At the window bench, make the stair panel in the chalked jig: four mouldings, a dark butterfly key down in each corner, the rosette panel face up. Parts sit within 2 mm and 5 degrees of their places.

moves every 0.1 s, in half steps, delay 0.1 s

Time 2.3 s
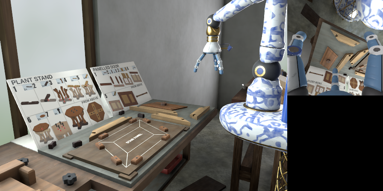C513 R596538564500600501439501421142t500418647i571541647m429541647e639446500

hold
B500502500
B500506500
B500511500
B500517500
B500523500
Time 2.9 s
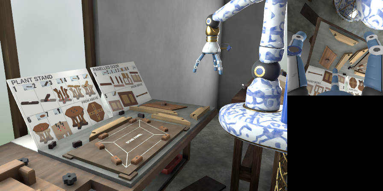C513 R593538560500600501439500421142t500418647i571541647m429541647e637446497

B500528500
B500533500
B500537500
B500541500
B500545500
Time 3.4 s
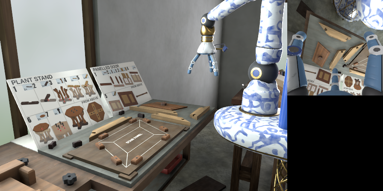C513 R582538545500600501439501421142t500418647i571541647m429541647e625446482

B500548500
B500550500
B500552499
B500554499
B500555500
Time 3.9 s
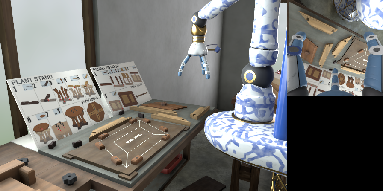C513 R565538523500600501439501421142t500418647i571541647m429541647e608446460

B500554500
B500553500
B500552500
B500551500
B500549500
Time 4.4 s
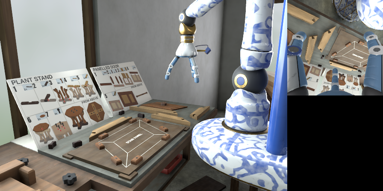C513 R547538500500600501439501421142t500418647i571541647m429541647e591446437

B500546500
B500542500
B500538500
B500533500
B501529500
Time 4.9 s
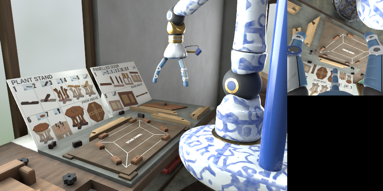C513 R534538483500600501439501421142t500418647i571541647m429541647e577446420

B501524500
B500518500
B499512500
B500507500
hold
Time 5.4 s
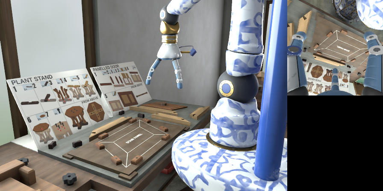C513 R528538476500600501439501421142t500418647i571541647m429541647e572446413

hold
hold
hold
hold
R502500504500502500500t500505500i496498500m504498500
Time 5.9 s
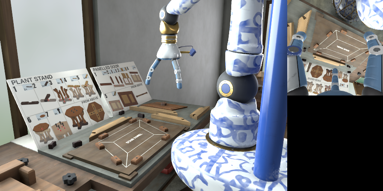C513 R528538476500600501439501421142t500418647i571541647m429541647e572446413

R507500511500508500500t500510500i491495500m509495500
R520506530500520500500t500511500i490494500m510494500
R533514551500532500500t500510500i491495500m509495500
R547528575500544500500t500507500i491495500m509495500
R558544596500554500500t500505500i491495500m509495500
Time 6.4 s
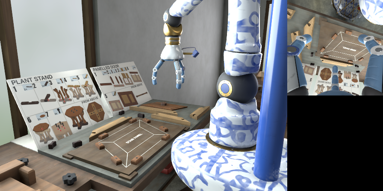C513 R535542487500600500422500437116t500433647i557533647m443533647e568447419

R566562605500560500500t500505500i491495500m509495500
R570572610501562498500t500506500i491495500m509495500
R570576610503562499500t500507500i492495500m508495500
R570580610503562499500t500508500i497498500m503498500
R572580611503562499500t500508500i497498500m503498500
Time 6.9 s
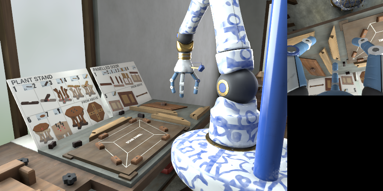C513 R554561516500600499401500489091t500443647i545526647m455526647e560454448

R571580613503562499500t500499500i496498500m504498500
R569576609503562499500t500508499i483490497m517490497
R564572601503560499500t500501500i499500500m501500500
R553560584503550499500t500504500i504502500m496502500
R539546564503538499500
